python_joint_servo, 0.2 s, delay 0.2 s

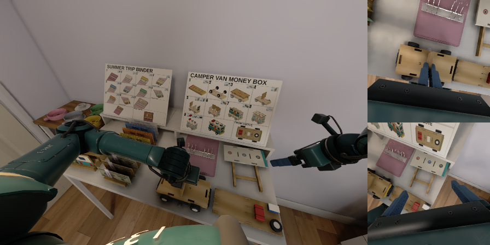R joints 99 69 -105 118 -97 53 14, 474 -236 201, 40 31 -86, 61 -79 -1, 110. L joints 65 36 -89 131 -135 94 93, 358 95 108, 36 -1 -93, -1 -100 0, 5. Torso joints 391. Base. Head 16 39. Camera 112 24 571, 75 22 -62, 28 -96 0
right.servo_j([1.724, 1.199, -1.837, 2.055, -1.695, 0.918, 0.240])
right.gripper.move(0.110)
left.servo_j([1.136, 0.634, -1.554, 2.290, -2.358, 1.634, 1.617])
left.gripper.move(0.005)
torso.move(0.391)
base.move(0.000, 0.000, 0.000)
head.move(0.283, 0.674)

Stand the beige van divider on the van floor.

left.gripper.move(0.016)
head.move(0.282, 0.675)
